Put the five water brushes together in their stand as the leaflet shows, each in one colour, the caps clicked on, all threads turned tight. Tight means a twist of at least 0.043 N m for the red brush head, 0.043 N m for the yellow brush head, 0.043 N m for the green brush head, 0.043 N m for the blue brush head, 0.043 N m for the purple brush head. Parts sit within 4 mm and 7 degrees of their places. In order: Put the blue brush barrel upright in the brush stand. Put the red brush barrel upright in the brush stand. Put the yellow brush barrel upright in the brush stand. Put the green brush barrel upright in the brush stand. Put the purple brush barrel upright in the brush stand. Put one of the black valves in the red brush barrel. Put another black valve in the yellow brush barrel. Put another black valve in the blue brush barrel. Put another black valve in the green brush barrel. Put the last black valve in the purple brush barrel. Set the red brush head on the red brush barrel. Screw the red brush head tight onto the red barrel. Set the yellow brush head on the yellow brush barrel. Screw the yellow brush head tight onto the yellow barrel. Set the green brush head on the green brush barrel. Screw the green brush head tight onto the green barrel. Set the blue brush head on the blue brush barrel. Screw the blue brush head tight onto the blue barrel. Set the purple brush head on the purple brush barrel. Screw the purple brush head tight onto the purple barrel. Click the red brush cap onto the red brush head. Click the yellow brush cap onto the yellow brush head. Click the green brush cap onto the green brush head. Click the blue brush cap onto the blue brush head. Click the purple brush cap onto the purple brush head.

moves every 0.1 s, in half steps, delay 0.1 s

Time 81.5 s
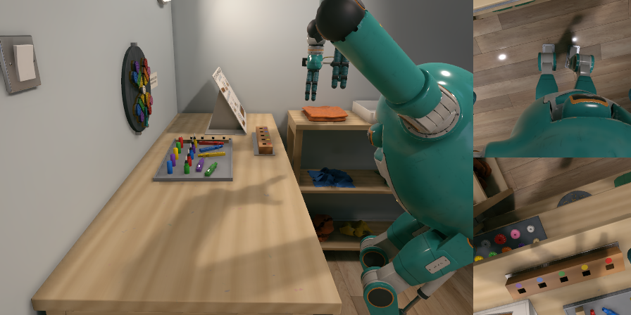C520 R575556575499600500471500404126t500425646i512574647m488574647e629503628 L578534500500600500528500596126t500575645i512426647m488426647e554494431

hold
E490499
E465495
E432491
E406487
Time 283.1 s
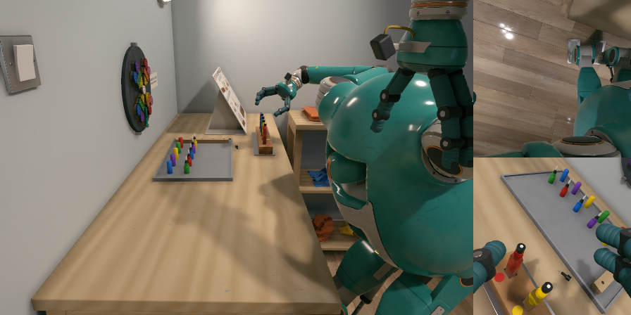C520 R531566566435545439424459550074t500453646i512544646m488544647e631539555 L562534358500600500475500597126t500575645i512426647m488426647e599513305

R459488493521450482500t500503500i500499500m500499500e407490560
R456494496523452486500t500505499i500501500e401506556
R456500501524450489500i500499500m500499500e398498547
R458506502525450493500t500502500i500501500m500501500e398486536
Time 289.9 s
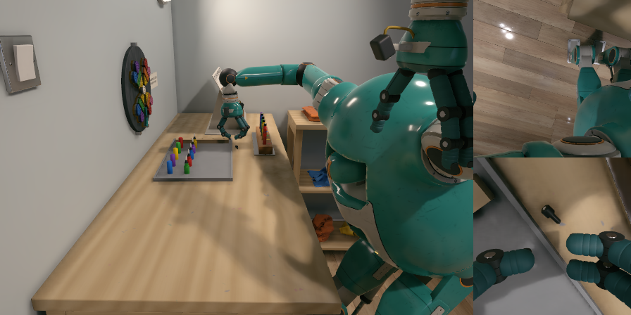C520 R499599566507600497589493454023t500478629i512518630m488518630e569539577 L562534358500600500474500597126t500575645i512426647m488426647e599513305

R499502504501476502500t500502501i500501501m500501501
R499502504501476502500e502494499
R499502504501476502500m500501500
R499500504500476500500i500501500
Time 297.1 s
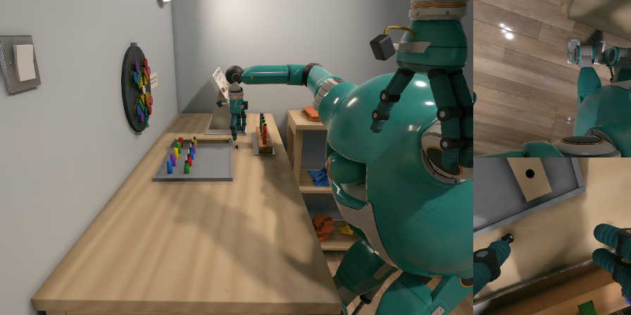C520 R503597582504599514529485595070t500455646i512542647m488542647e575540578 L562534358500600500474500597126t500575645i512426647m488426647e599513305

R500506494
R500508494
R501510496
R501512497
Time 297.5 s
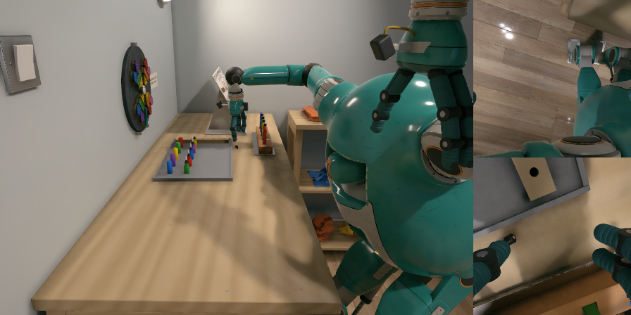C520 R503598581504599514529485595070t500455646i512542647m488542647e575540578 L562534358500600500474500597126t500575645i512426647m488426647e599513305

R500512500
R501512502
R500510500
R500510500
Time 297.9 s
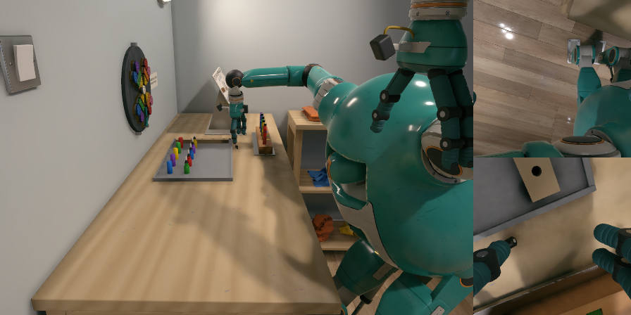C520 R503600581504599514529485594070t500455646i512542647m488542647e575540578 L562534358500600500474500597126t500575645i512426647m488426647e599513305

R500512500
R500512500
R500508500
hold
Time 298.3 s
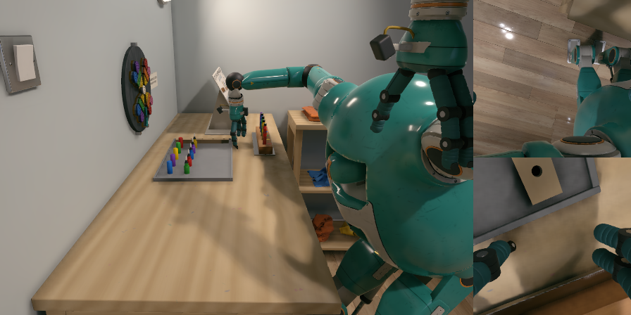C520 R503603581504599514529485594070t500455646i512542647m488542647e575541578 L562534358500600500474500597126t500575645i512426647m488426647e599513305

hold
hold
R507500502499500498500
R511500502
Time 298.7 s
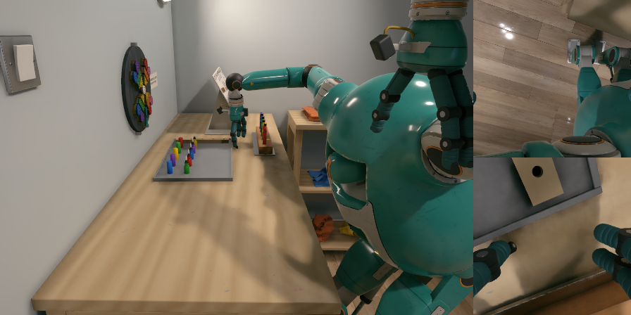C520 R503603581504599514529485595070t500455646i512542647m488542647e575541578 L562534358500600500474500597126t500575645i512426647m488426647e599513305

R513500502
R513500502
R511500502
R512500504
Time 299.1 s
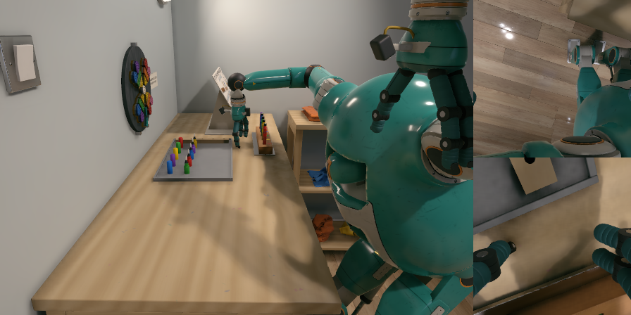C520 R506603581505599514529485595070t500455646i512542647m488542647e577541578 L562534358500600500474500597126t500575645i512426647m488426647e599513305

R514502504
R514502504
R513504502
R511504502
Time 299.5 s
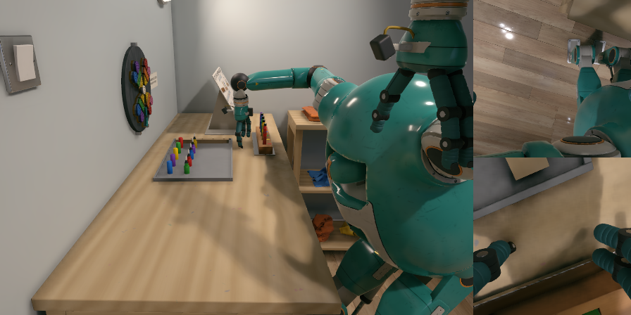C520 R509603582505599514529485595070t500455646i512542647m488542647e580542578 L562534358500600500474500597126t500575645i512426647m488426647e599513305

R507500502
R503496501t500501499
R501488502
R500482500
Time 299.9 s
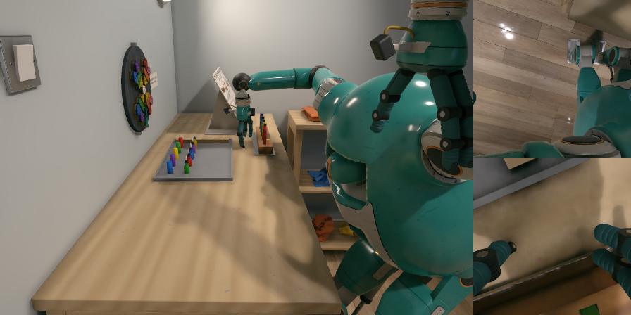C520 R510603582505599514529485595070t500456646i512542647m488542647e582542577 L562534358500600500474500597126t500575645i512426647m488426647e599513305

R500478500
R500478500t500499501
R500486500
hold
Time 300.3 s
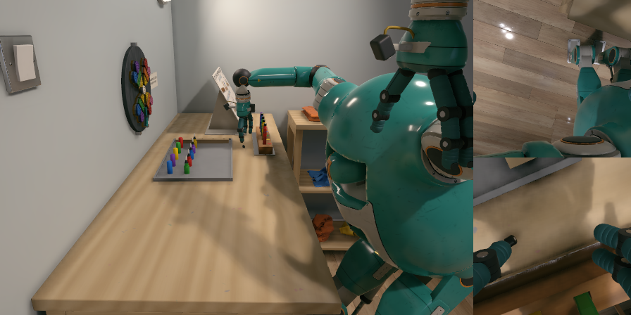C520 R510599582505599514529485595069t500456645i512542647m488542647e582541577 L562534358500600500474500597126t500575645i512426647m488426647e599513305

hold
R498498501t500504500i500496500m500496500
R498496501t500512500i500488500m500488500
R500496500i500488500m500488500
Rt500512500i500488500m500488500
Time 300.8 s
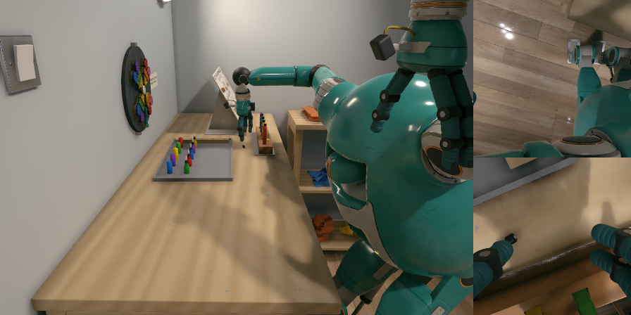C520 R510598582505599514529485595061t500460646i512538647m488538647e582541577 L562534358500600500474500597126t500575645i512426647m488426647e599513305

Rt500506500i500496500m500496500
Rt500505498i500497499m500496499
Rt500505500i500496500m500496500
Rt500505500i500495500m500495500
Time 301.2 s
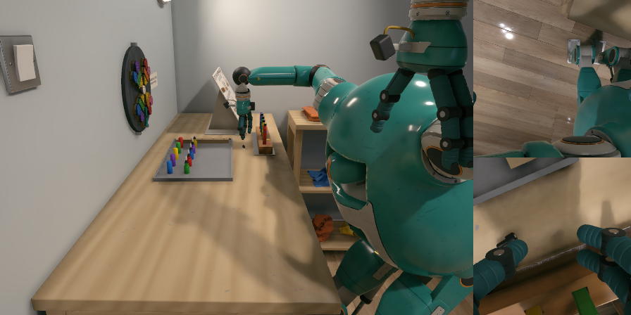C520 R510598582505599514529485595040t500471645i512528646m488528647e582541577 L562534358500600500474500597126t500575645i512426647m488426647e599513305

Rm500496500
Rt500499500i500501500m500501500
Rt500491502i500509502m500509502
Rt500475505i500521504m500524504
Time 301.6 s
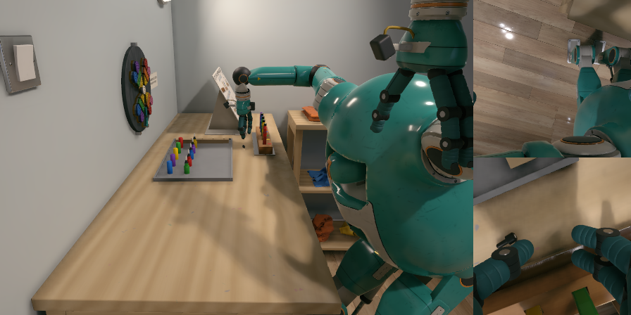C520 R510598582505599514529485595032t500475645i512524646m488524647e582541577 L562534358500600500474500597126t500575645i512426647m488426647e599513305

Rt500462502i500538502m500533502
Rt500464498i500538498m500539497
Rt500474496i500524497m500527496
Rt500487497i500514497m500516497
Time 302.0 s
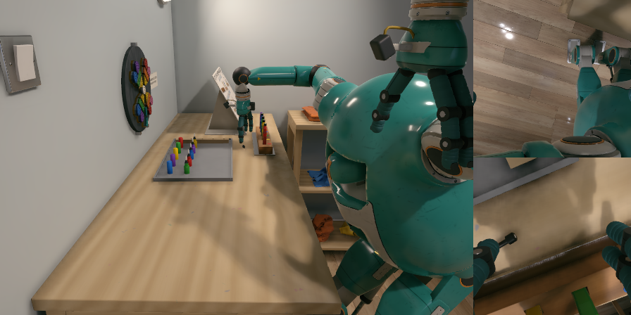C520 R510598582505599514529485595104t500439649i512560650m488558650e582541577 L562534358500600500474500597126t500575645i512426647m488426647e599513305

Rt500494498
Rt500497499
Rt500503499i500497499m500496500
R499500498t500512500i500488500m500487500
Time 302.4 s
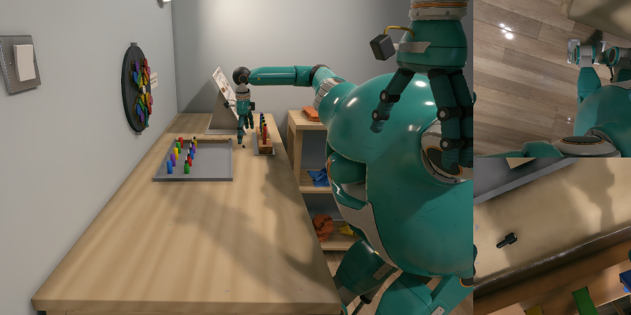C520 R510598582505599514529485595126t500425646i512574647m488575647e582541577 L562534358500600500474500597126t500575645i512426647m488426647e599513305

R499500496500502500500t500512500
R499502496498504501500t500510499i500489499m500490499
R499502496498506501500t500507499i500490499m500489499
R499502496498506501500t500505500i500489500m500489500
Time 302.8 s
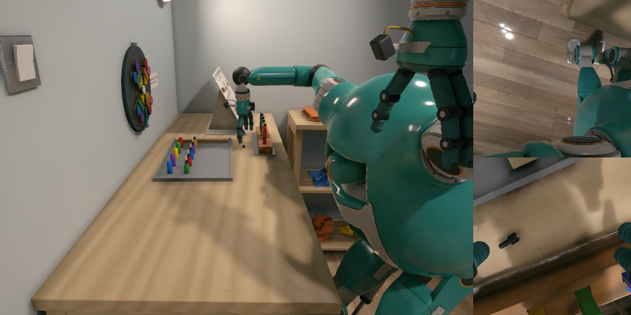C520 R510598581505599513530486594106t500438646i512561647m488561647e582541577 L562534358500600500474500597126t500575645i512426647m488426647e599513305

R499502496498506501500t500505500i500488500m500488500
R499502496498508501500t500506500i500487497m500487496
R498502494498508501500t500508500i500488493m500488492
R498502494498506501500t500509500i500486485m500486485
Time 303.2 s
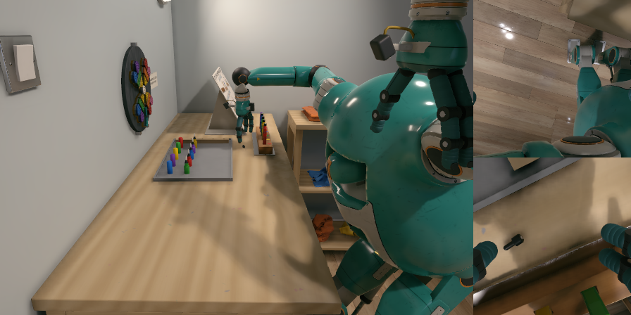C520 R510598581505599512535487593083t500445645i512546646m488545646e581541578 L562534358500600500474500597126t500575645i512426647m488426647e599513305

R499502496498506501500t500509498i500488487m500488488
R499502496498508501500t500509494i500490492m500489493
R499502496498508501500t500509490i500490497m500490497
R497502497499508503500t500513486i500487499m500488499
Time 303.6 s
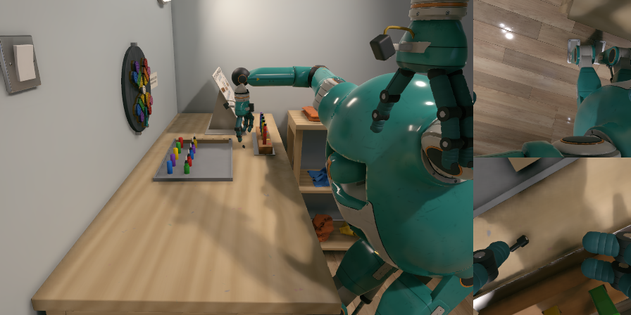C520 R509599580505599510540489591055t500457643i512529631m488529631e581542578 L562534358500600500474500597126t500575645i512426647m488426647e599513305

R497502497499508503500t500511490i500493500m500495500
R499502496498508501500t500508494i500495500m500495500e500494500
R499502496498506501500t500506498i500497500m500497500
R499502496500506500500t500505500m500497500
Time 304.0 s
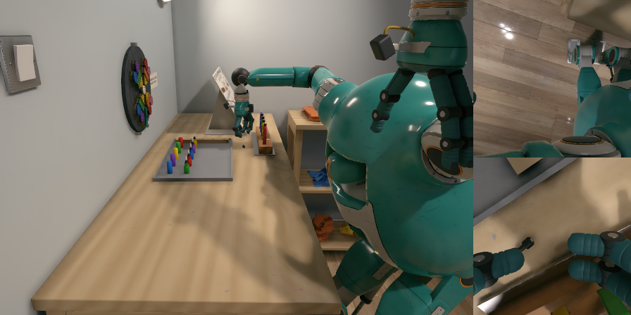C520 R509599579505600509546490588032t500471630i512519631m488520631e581542578 L562534358500600500474500597126t500575645i512426647m488426647e599513305

R499502496498508501500t500508500
R499502498498508501500
R499502498498508501500t500505500
R499502496498508501500t500500499i500499500m500499500
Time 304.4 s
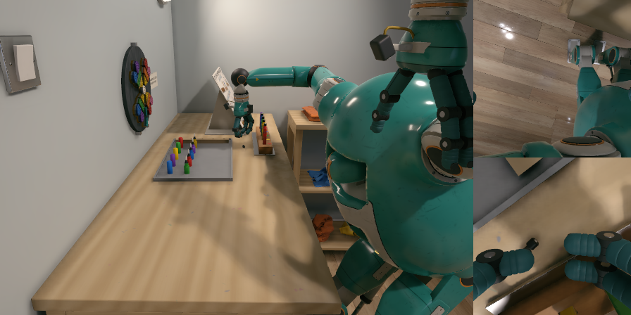C520 R509600578505600507550491586021t500479629i512517630m488517630e580541578 L562534358500600500474500597126t500575645i512426647m488426647e600513305

R499502496499508503500t500501499i500497499m500497499
R499504498501506502500t500501500i500499500m500499500
R499504498500506500500t500503499i500498499m500498499
R497502497498508501500t500502501i500501501m500501501
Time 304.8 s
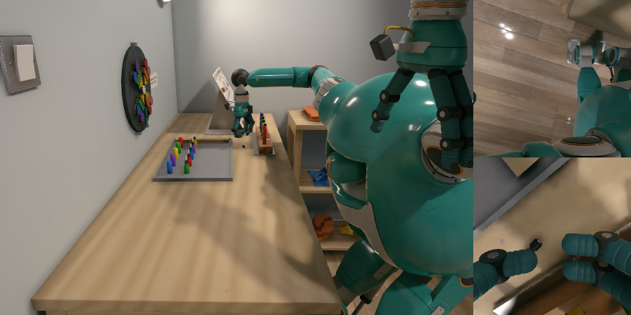C520 R508600577504600506555492583018t500481629i512515630m488515630e581542578 L562534358500600500474500597126t500575645i512426647m488426647e600513305

R499502496498508501500
R499502496499508503500
R499502496499508503500i500501500m500501500
R499502496498506501500
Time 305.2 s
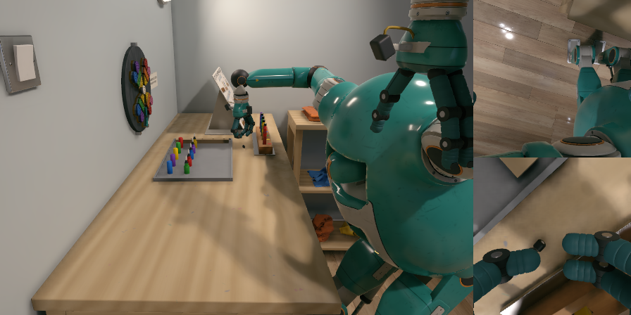C520 R508601577504600505560494580016t500482629i512516631m488516631e580542578 L562534358500600500474500597126t500575645i512426647m488426647e600513305

R499502496498506501500
R499502496498508501500
R499502496498508501500
R499502496499508503500
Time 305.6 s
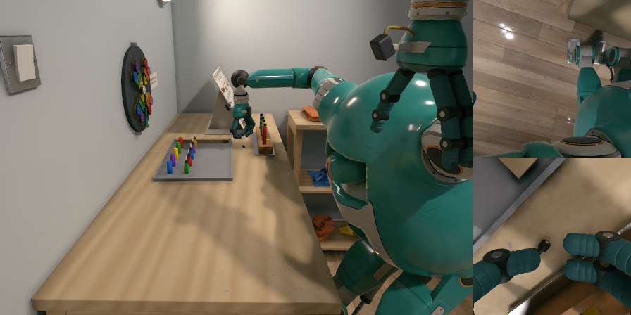C520 R508601576503600504564495577017t500482630i512516631m488516631e580543578 L562534358500600500474500597126t500575645i512426647m488426647e600513305

R501502496499506503500
R501502496498506501500
R499502496498508501500
R499502496501508502500
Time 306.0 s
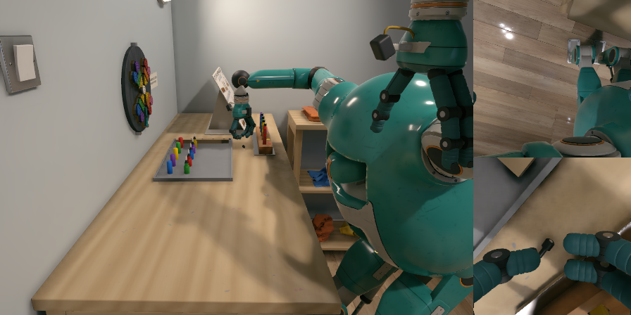C520 R508602575502600502568497573017t500482630i512516631m488516631e581543578 L562534358500600500474500597126t500575645i512426647m488426647e600513305

R501502496499506503500
R501502496498508501500
R499504496498508501500
R499506498499506503500
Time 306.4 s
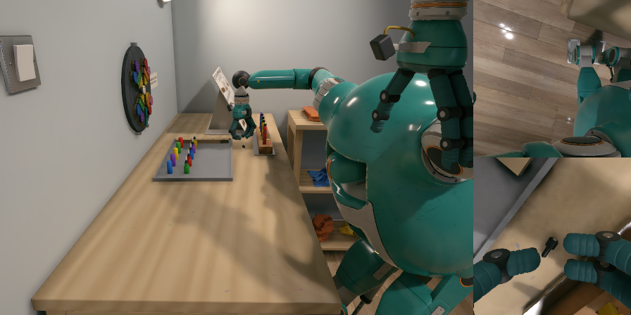C520 R507602574501600501572498569017t500482630i512516631m488516631e581543578 L562534358500600500474500597126t500575645i512426647m488426647e600513305

R500506500499504503500
R500504500
R500504500
R500504500
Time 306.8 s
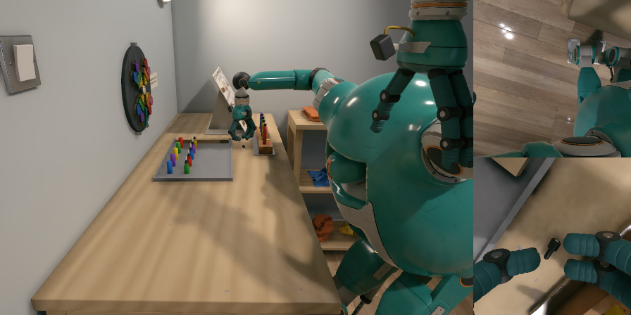C520 R507603574500600500574500567017t500482630i512516631m488516631e582544578 L562534358500600500474500597126t500575645i512426647m488426647e600513305

R500504500
hold
hold
hold
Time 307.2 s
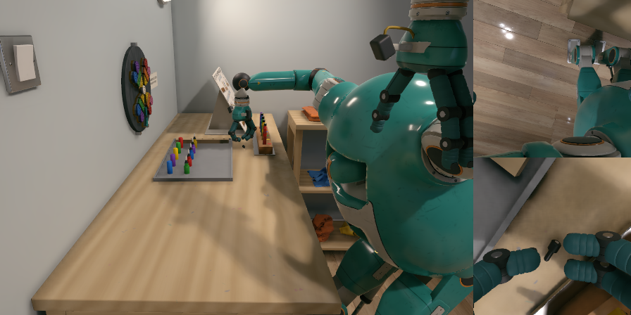C520 R507604574500600500574500567017t500482630i512516631m488516631e582544578 L562534358500600500474500597126t500575645i512426647m488426647e600513305

R501502502
R501502502500498500500
R501506502
R501510502500498500500
R501510502
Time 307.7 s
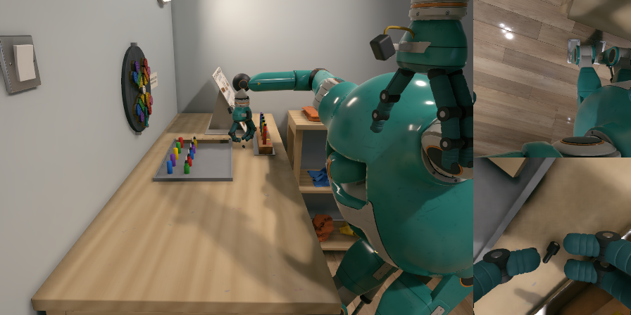C520 R507605574500600500574500567017t500482630i512516631m488516631e582544578 L562534358500600500474500597126t500575645i512426647m488426647e600513305

R498510501
R500512500
R500512500
R500512500
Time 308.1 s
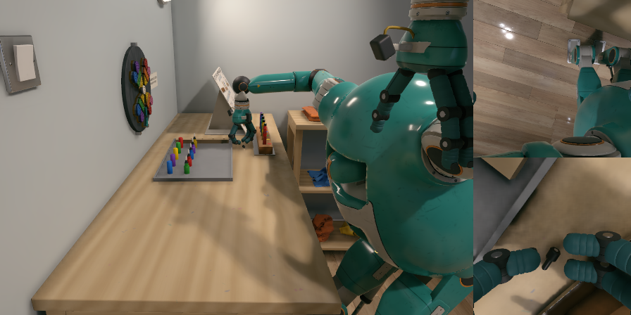C520 R507607574500600500574500568017t500482630i512516631m488516631e582545578 L562534358500600500474500597126t500575645i512426647m488426647e600513305

R500512500
R500512500
R500510500
R500508500
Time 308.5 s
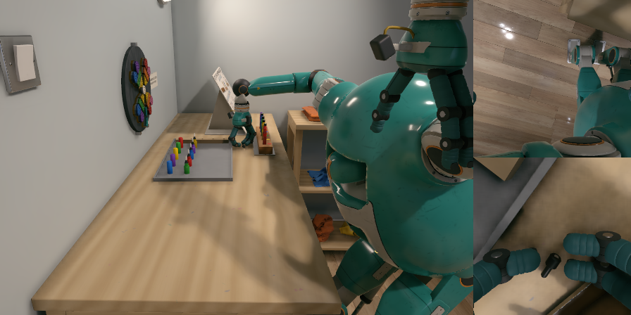C520 R507610574500600500574500568017t500482630i512516631m488516631e582546578 L562534358500600500474500597126t500575645i512426647m488426647e600513305

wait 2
Rt500502500i500498500m500498500
Rt500505500i500495500m500495500
Rt500505500i500495500m500495500
Rt500504500i500495500m500495500
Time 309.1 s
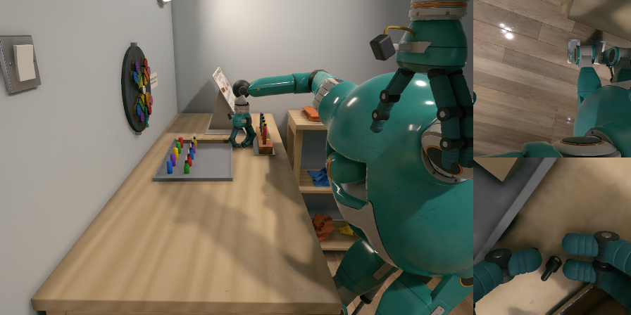C520 R507611574500600500574500568013t500484630i512515631m488515631e582546578 L562534358500600500474500597126t500575645i512426647m488426647e600513305

Rt500503500i500495500m500495500
Rt500503500i500495500m500495500
Rt500504500i500495500m500497500
Rt500500499i500500499m500499499
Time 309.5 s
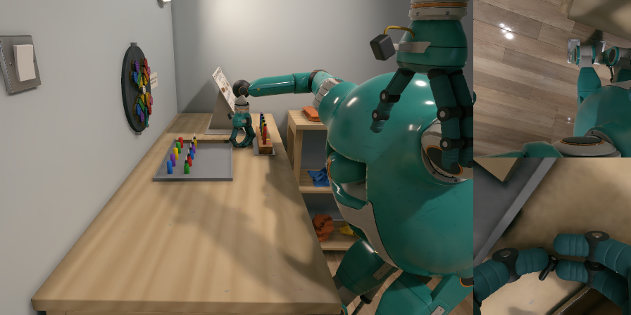C520 R507610574500600500574500568003t500489630i512508631m488509631e582546578 L562534358500600500474500597126t500575645i512426647m488426647e600513305

R500502500t500501498i500500499m500497498
Rt500503497i500499498m500495497
R500502500m500496498
R500502500t500504498i500497499m500495498
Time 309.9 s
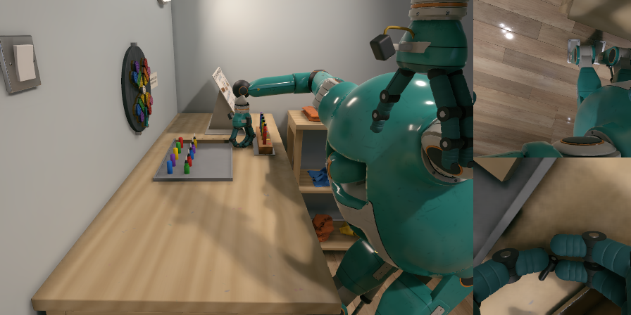C520 R507611574500600500574500568002t500489629i512506629m488509631e582546578 L562534358500600500474500597126t500575645i512426647m488426647e600513305

R500504500
hold
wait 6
R500490500
R501476502
